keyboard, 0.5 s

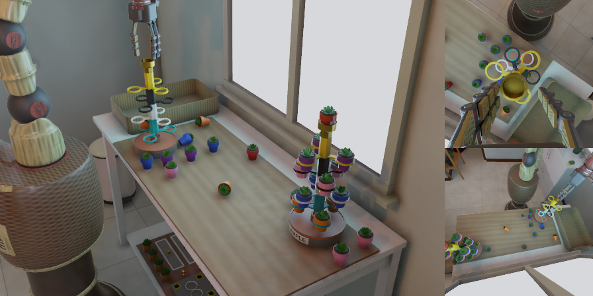R -296 569 1704, -1 100 -2, -91 0 42, 68. Base. Camera 992, -1 50 87, 100 2 0

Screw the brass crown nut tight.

> a54 f12 w55 k10 q25 j2 z4
